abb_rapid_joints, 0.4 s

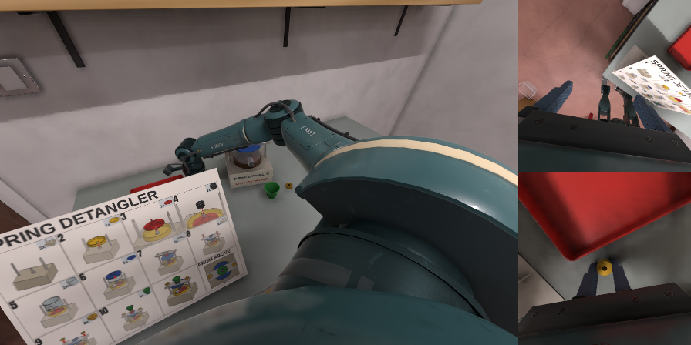R joints 79 42 -106 70 -90 66 -23, 538 -304 16, 0 0 -100, 79 -61 0, 25. L joints 131 42 -112 90 -60 97 -136, 464 230 390, 0 0 -100, 0 -100 0, 110. Torso joints 461. Base. Head -51 41. Camera 82 -65 557, 47 -58 -66, -78 -63 0
T_ROB_R: MoveAbsJ [79.5,41.7,-105.8,69.9,-89.7,65.7,-23.1], vmax, fine, tool0;
T_ROB_R: g_MoveTo 25.1;
T_ROB_L: MoveAbsJ [131.3,42.0,-112.3,89.9,-60.4,97.1,-136.2], vmax, fine, tool0;
T_ROB_L: g_MoveTo 110.0;
Set_torso [461.3];
Set_base [0.0,0.0,0.0];
Set_head [-51.2,41.5];

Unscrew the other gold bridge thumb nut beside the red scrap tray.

T_ROB_R: MoveAbsJ [79.3,41.8,-105.8,70.0,-89.8,65.5,-23.0], vmax, fine, tool0;
T_ROB_R: g_MoveTo 36.2;
Set_base [-0.2,-0.1,0.0];
Set_head [-51.0,41.4];
